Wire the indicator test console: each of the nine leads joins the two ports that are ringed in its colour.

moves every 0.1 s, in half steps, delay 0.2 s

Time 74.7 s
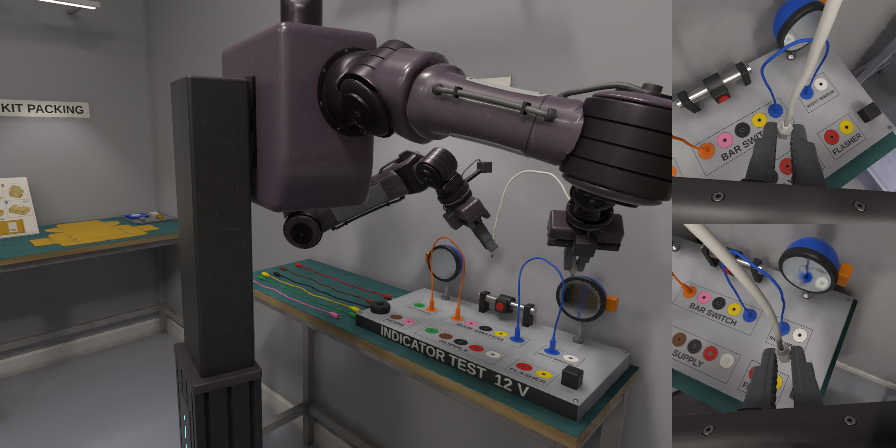C512 R616563468521579558594500467012e567503362 L588563502561579507512500401012e484558530

hold
R496498501
R503502503500498500500 L490502495
R510508505500496500500 L485506486
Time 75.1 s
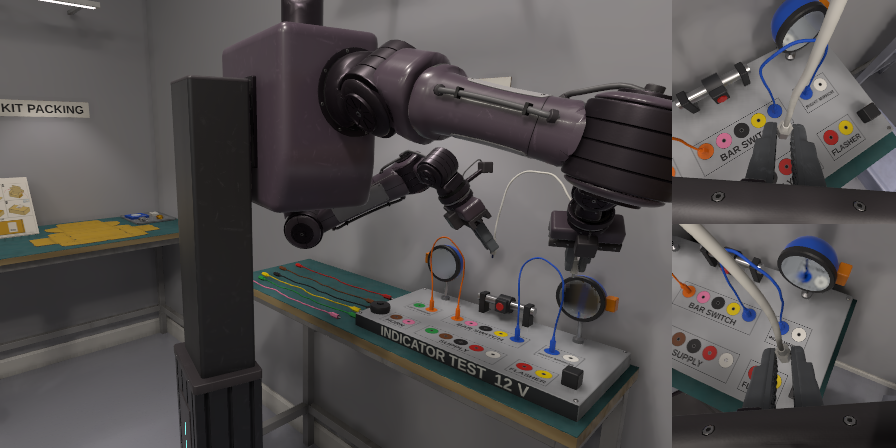C512 R616563468521579558594500467012e567503362 L588563502561579507512500401012e484558530

R515516508500492500500 L479512480
R523526512500490500500 L472518473
R526536517501490502500 L469528468497502499500
R526546521501490502500 L470538466
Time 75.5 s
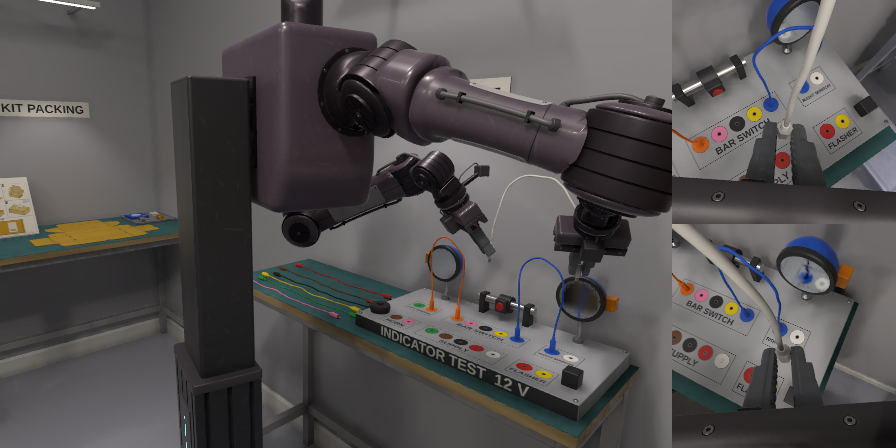C512 R620568470517579559596500472012e569507365 L584566498561579507512500401012e482557535

R525558526500490500500 L476552466
R524568528500492500500 L484564469
R517576528500494500500 L495574478498502501500
R512578530 L506582486
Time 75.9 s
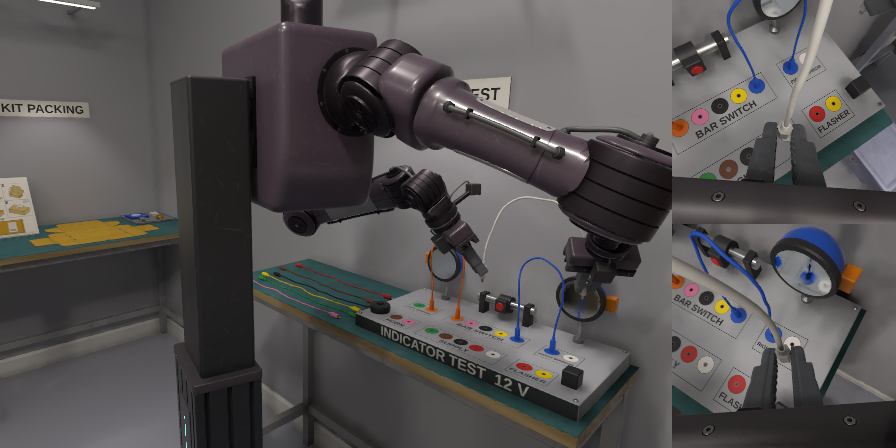C512 R626580475511579560598502479012e573516374 L579577490561579507512499401012e484551548

R505578530 L515584495
R502576527499500498500 L521584501
R501568523 L523576501e536480501
R500558519 L519564500
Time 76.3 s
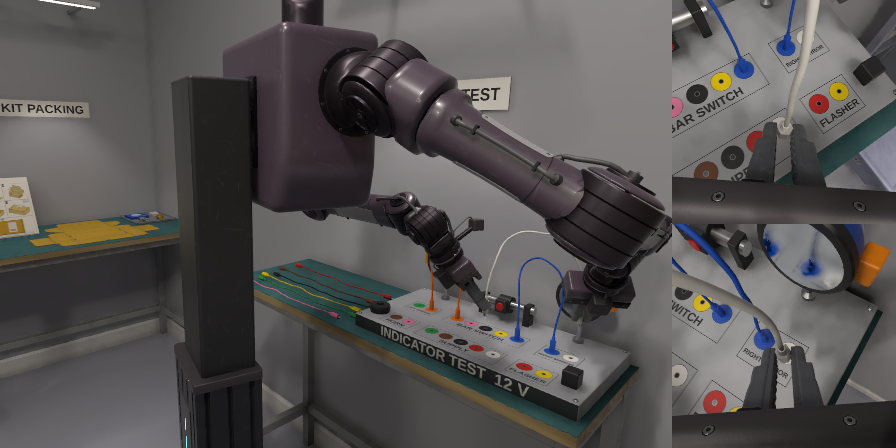C512 R628598482511579561598502481012e574524384 L583596489561579506511499401012e492544554

R500544515 L515552501
R497534511 L509540501
R498520507 L504524501
R497510503 L500512500
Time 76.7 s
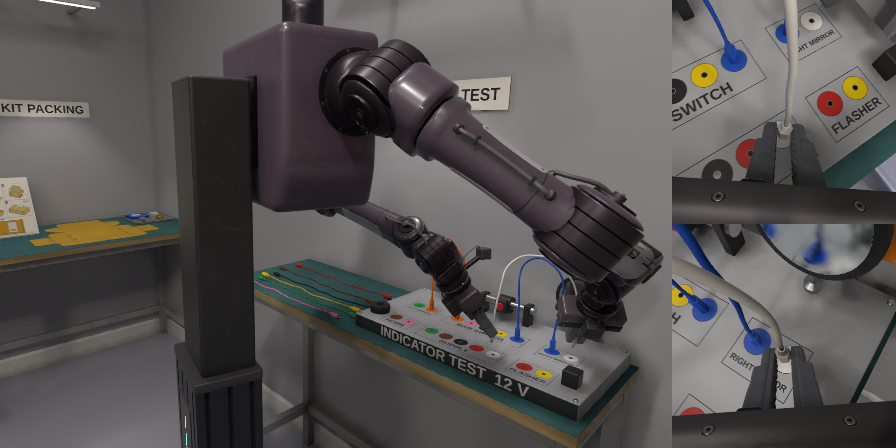C512 R629609485511579561598501481012e574529390 L587609489561579505511498401012e497542553

R498502501 L498504501
hold
hold
hold
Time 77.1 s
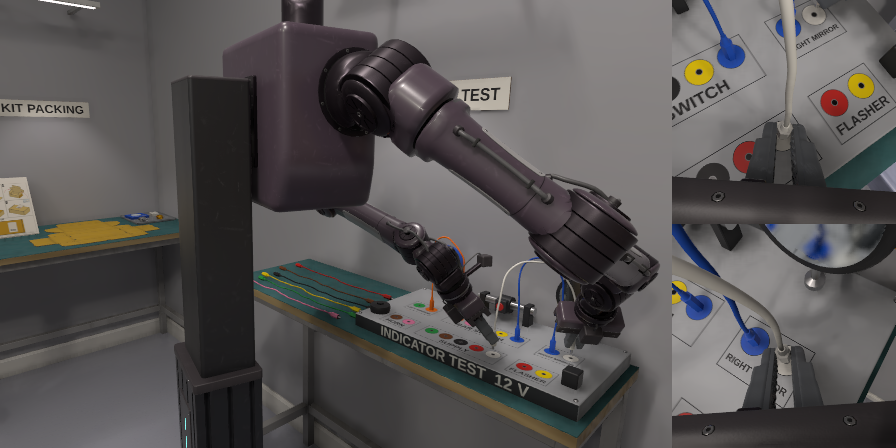C512 R629611485511579560598501481012e574530390 L588611489561579505511498401012e497543552

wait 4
R498504501 L498506501501500497500
R498510501501500502500 L500512500
R498512501 L500512500
R497512499 L498512501
